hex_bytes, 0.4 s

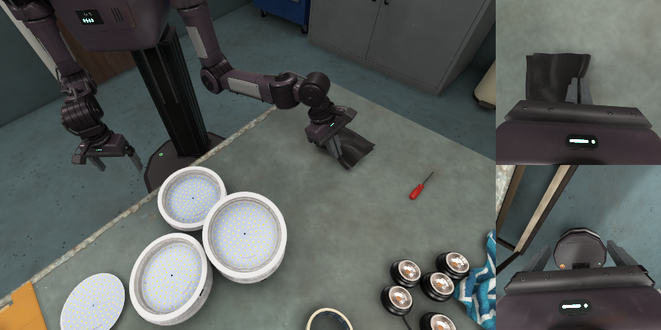R -448 628 503, 0 100 0, -100 0 5, 110. L 196 626 506, 35 90 -25, -78 13 -62, 4. Camera 1402, -7 79 61, 100 9 0

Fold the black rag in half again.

8007FF8008008007FF00081B79A7B77327FB7AFF3F
